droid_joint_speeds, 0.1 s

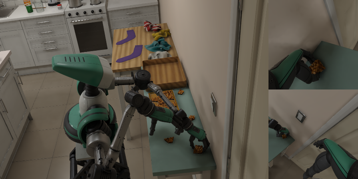R joints 116 95 -54 118 -80 105 -156, 318 -396 421, 3 -1 -100, 100 0 3, 96, tips 15 -12 123, 21 106 124, 4 106 125, -13 107 122, -28 104 102. L joints 90 3 -106 72 59 -45 53, 548 -149 17, 1 -2 -100, -84 55 -2, 43, tips 15 -16 125, 24 -75 126, 6 -72 125, -10 -40 66, -21 -39 59. Torso joints 270. Base. Camera 131 -1295 1229, 8 83 -54, 98 -17 -12

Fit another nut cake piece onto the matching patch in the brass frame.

[0.00, 0.00, 0.00, 0.00, 0.00, 0.00, 0.00, 0.00, 0.000, 0.000, 0.000, 0.000, 0.000, 0.000, 0.000, 0.000, 0.000, 0.000, 0.000, 0.000, 0.000, 0.000, 0.000, 0.00, 0.00, 0.00, 0.00, 0.00, 0.00, 0.00, 0.58, 0.000, 0.000, 0.000, 0.000, 0.016, 0.000, 0.000, 0.000, 0.000, 0.000, 0.000, 0.000, 0.000, 0.000, 0.000, 0.000, 0.000, 0.000, 0.00]
